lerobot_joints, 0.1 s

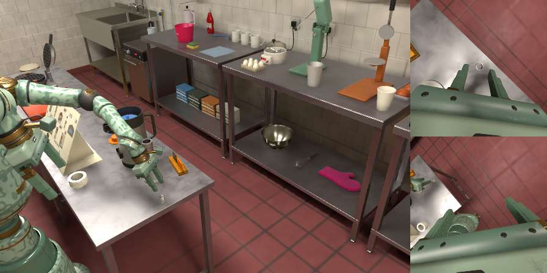R joints 116 56 -79 94 -127 123 -17, 513 -318 458, 32 9 -94, 24 -97 -1, 110. L joints 82 18 -100 65 -128 61 21, 633 105 83, 38 -12 -92, -31 -95 -1, 42. Torso joints 367. Base. Camera 927 -918 925, -8 85 -52, 100 5 -6
{"right_j1.pos": 115.6, "right_j2.pos": 56.4, "right_j3.pos": -78.8, "right_j4.pos": 93.9, "right_j5.pos": -126.6, "right_j6.pos": 122.6, "right_j7.pos": -16.7, "right_grip.pos": 100, "left_j1.pos": 81.7, "left_j2.pos": 18.4, "left_j3.pos": -100.1, "left_j4.pos": 64.6, "left_j5.pos": -127.8, "left_j6.pos": 60.9, "left_j7.pos": 21.0, "left_grip.pos": 38, "t1.pos": 367.2, "forward.pos": 0.0, "left.pos": 0.0, "turn_left.pos": 0.0}

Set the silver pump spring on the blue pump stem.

{"right_j1.pos": 115.6, "right_j2.pos": 56.4, "right_j3.pos": -78.8, "right_j4.pos": 93.9, "right_j5.pos": -126.6, "right_j6.pos": 122.6, "right_j7.pos": -16.7, "right_grip.pos": 100, "left_j1.pos": 79.4, "left_j2.pos": 16.6, "left_j3.pos": -100.0, "left_j4.pos": 61.1, "left_j5.pos": -128.1, "left_j6.pos": 58.8, "left_j7.pos": 20.9, "left_grip.pos": 38, "t1.pos": 367.1, "forward.pos": 0.2, "left.pos": 0.0, "turn_left.pos": 0.0}
